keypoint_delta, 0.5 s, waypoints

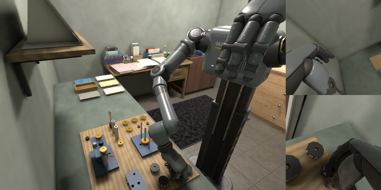R 157 643 440, 0 100 0, 71 0 -70, 38, tips 17 19 123, 26 73 124, 6 74 124, -13 40 63. L 192 88 296, 0 100 0, 76 0 65, 96, tips 17 13 122, 29 -106 123, 6 -107 125, -18 -107 121. Base. Camera 674, 1 48 88, 100 -1 0

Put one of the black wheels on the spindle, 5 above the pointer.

R500479501510501488490500509t501512498i499493499m500493498r500501495 B500500500
